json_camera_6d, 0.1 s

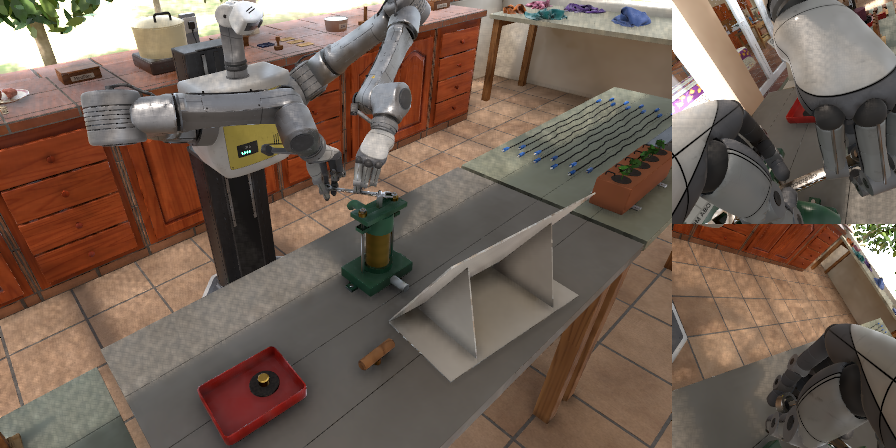R -19 -78 1103, 19 84 51, 33 -54 77, 6, tips 17 39 135, 25 61 135, 7 61 135, -11 44 71. L 54 -80 1078, -20 87 45, 23 -41 88, 2, tips 17 -37 123, 19 -63 124, 7 -49 68, -11 -46 60. Base. Camera 765, -3 -82 -57
{"right": {"position": [-0.019, -0.078, 1.103], "rotation": [-0.925, -0.020, 0.379, 0.328, -0.544, 0.772], "gripper": 0.006, "thumb": [0.017, 0.039, 0.135], "index": [0.025, 0.061, 0.135], "middle": [0.007, 0.061, 0.135], "ring": [-0.011, 0.044, 0.071]}, "left": {"position": [0.054, -0.080, 1.078], "rotation": [-0.953, -0.281, 0.116, 0.229, -0.409, 0.883], "gripper": 0.002, "thumb": [0.017, -0.037, 0.123], "index": [0.019, -0.063, 0.124], "middle": [0.007, -0.049, 0.068], "ring": [-0.011, -0.046, 0.060]}, "base": [0.000, 0.000, 0.000]}

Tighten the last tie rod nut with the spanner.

{"right": {"position": [-0.019, -0.078, 1.103], "rotation": [-0.925, -0.020, 0.379, 0.328, -0.545, 0.772], "gripper": 0.005, "thumb": [0.017, 0.040, 0.135], "index": [0.025, 0.061, 0.136], "middle": [0.007, 0.061, 0.135], "ring": [-0.011, 0.044, 0.071]}, "left": {"position": [0.054, -0.080, 1.078], "rotation": [-0.953, -0.281, 0.116, 0.228, -0.409, 0.883], "gripper": 0.007, "thumb": [0.016, -0.032, 0.123], "index": [0.018, -0.068, 0.124], "middle": [0.007, -0.048, 0.070], "ring": [-0.011, -0.045, 0.062]}, "base": [0.000, 0.000, 0.000]}
